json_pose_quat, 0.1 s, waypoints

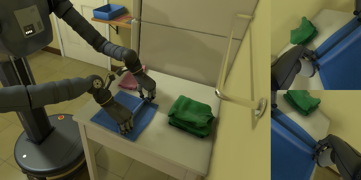R 630 -158 827, 2 0 -100, 100 -5 2, 3, tips 17 42 122, 21 60 125, 4 60 124, -12 57 121, -28 59 109. L 659 44 823, 2 0 -100, -97 24 -2, 2, tips 16 -41 122, 21 -58 125, 4 -58 125, -13 -54 122, -27 -56 109. Base. Camera 832 -635 1422, -25 75 -61, 94 34 4
{"right": {"position": [0.630, -0.158, 0.827], "rotation": [0.008, 0.723, 0.691, 0.009], "gripper": 0.003, "thumb": [0.017, 0.042, 0.122], "index": [0.021, 0.060, 0.125], "middle": [0.004, 0.060, 0.124], "ring": [-0.012, 0.057, 0.121], "little": [-0.028, 0.059, 0.109]}, "left": {"position": [0.659, 0.044, 0.823], "rotation": [0.006, -0.615, 0.789, -0.007], "gripper": 0.002, "thumb": [0.016, -0.041, 0.122], "index": [0.021, -0.058, 0.125], "middle": [0.004, -0.058, 0.125], "ring": [-0.013, -0.054, 0.122], "little": [-0.027, -0.056, 0.109]}, "base": [0.000, 0.000, 0.000]}

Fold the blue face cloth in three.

{"right": {"position": [0.626, -0.158, 0.839], "rotation": [0.002, 0.721, 0.693, -0.001], "gripper": 0.000, "thumb": [0.017, 0.048, 0.119], "index": [0.021, 0.054, 0.123], "middle": [0.004, 0.058, 0.123], "ring": [-0.012, 0.056, 0.121], "little": [-0.028, 0.058, 0.109]}, "left": {"position": [0.655, 0.045, 0.835], "rotation": [0.000, -0.616, 0.788, 0.003], "gripper": 0.000, "thumb": [0.016, -0.049, 0.119], "index": [0.021, -0.051, 0.123], "middle": [0.004, -0.056, 0.123], "ring": [-0.013, -0.055, 0.122]}}
